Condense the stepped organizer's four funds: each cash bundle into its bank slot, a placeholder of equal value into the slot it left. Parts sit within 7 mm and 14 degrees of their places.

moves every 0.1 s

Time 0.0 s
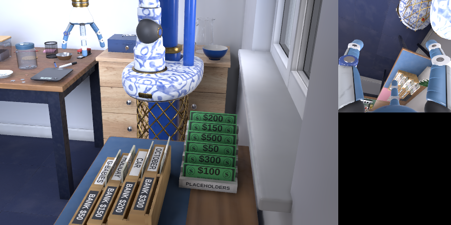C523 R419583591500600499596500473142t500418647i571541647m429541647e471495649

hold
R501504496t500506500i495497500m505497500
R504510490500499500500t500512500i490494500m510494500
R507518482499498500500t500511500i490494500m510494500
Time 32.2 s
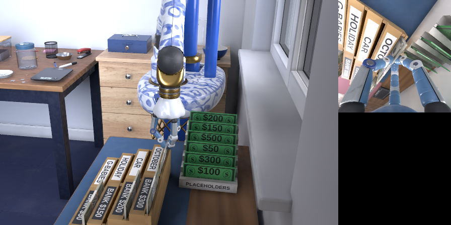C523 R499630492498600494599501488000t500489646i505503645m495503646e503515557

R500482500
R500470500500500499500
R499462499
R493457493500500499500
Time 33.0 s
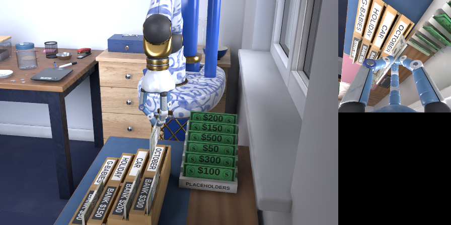C523 R490609481502600494599498488000t500490646i505503645m495503646e498513559

R468516463500500498500
R468516463
R468517462499500499500
R468520462498500498500
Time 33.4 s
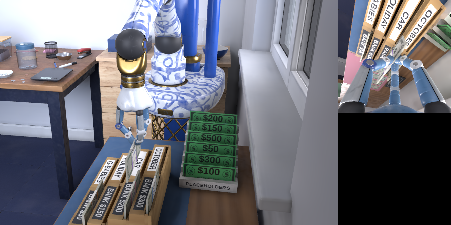C523 R477615465504600495599495488000t500490646i505503645m495503646e489529545

R470522465
R477527474499500499500
R486531482499500499500
R493526491
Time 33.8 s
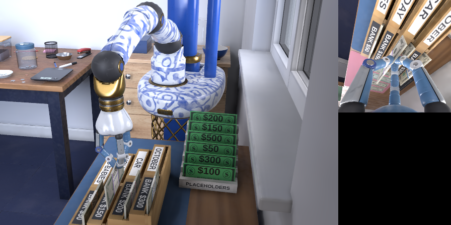C523 R467626454506600495599493488000t500490646i505503645m495503646e482548535

R497517497
R499508499
hold
hold
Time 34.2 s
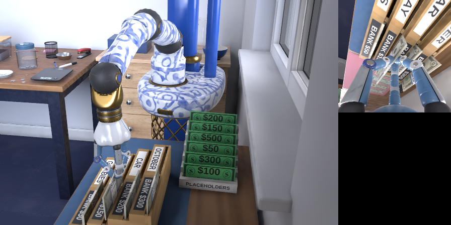C523 R466631453506600494599493488000t500490646i505503645m495503646e481551534

hold
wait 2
R500501501
R500503501499500502500
R500505500498500504500
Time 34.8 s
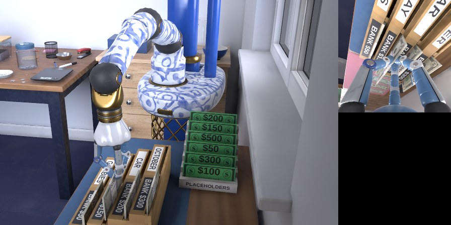C523 R466631453505600493599494488000t500490646i505503645m495503646e482550534

R501505500
R501505501e506499499
R500505501
R500505500
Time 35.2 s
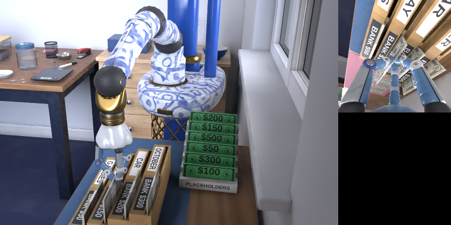C523 R466634453503600492599496488000t500490646i505503645m495503646e484549534

R500505500
R500506500
R500506500
R500505500
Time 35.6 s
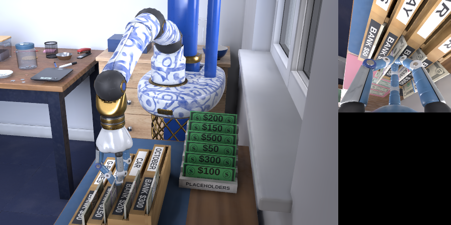C523 R466636453503600492599496488000t500490646i505503645m495503646e484551533

R500505500
R500505501
R499505500
R500505500
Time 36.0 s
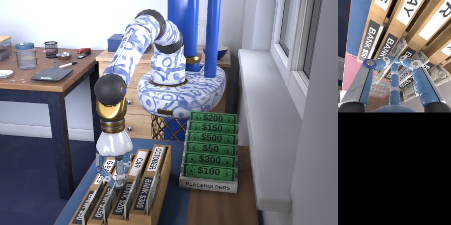C523 R466639453503600492599496488000t500490646i505503645m495503646e484552533

R500505500
R500505501
hold
hold
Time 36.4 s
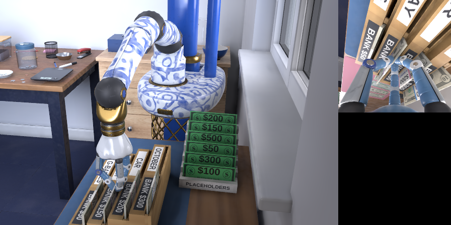C523 R466641453503600492599496488000t500490646i505503645m495503646e483552533

hold
Rt500512494i486492491m514492491
R500499500t500499500i499500500m501500500
Ri501500500m499500500
Rt500499499i501500499m499500499
Rt500499499i501501499m499501499
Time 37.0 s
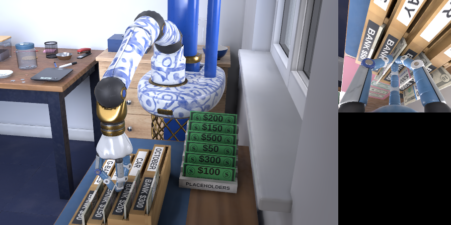C523 R466640453503600492599496488004t500487646i507505646m493505646e484552533

Rt500498499i502501499m498501499
Rt500492500i509505500m491505500
Rt500491501i509505501m491505501
R500494500t500495501i508504501m492504501
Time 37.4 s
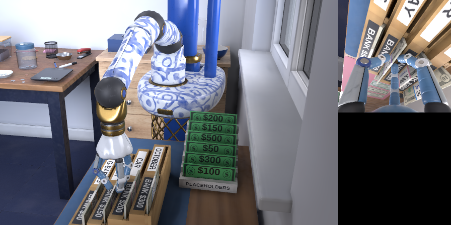C523 R466640453503600492599496488021t500479647i514509646m485509646e484552533

R500484500t500499500
R506477507500496500500t500501500
R516475518500489501500
R524476527501484501500
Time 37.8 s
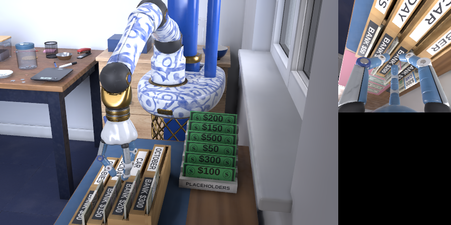C523 R469632456503600492600497495024t500479647i517510646m483510646e485543536

R528480533501482501500
R529485535501481501500
R531488535502481501500
R531489535502481501500
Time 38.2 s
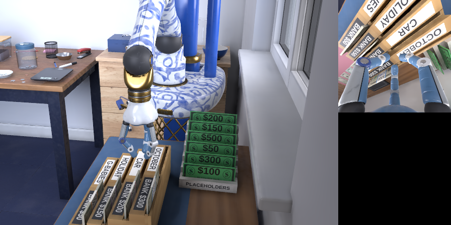C523 R483625473503600494597499526024t500479647i517510646m483510646e491526547

R531490536502481501500
R530490536501481501500
R530490535501481500500
R530490535502481500500
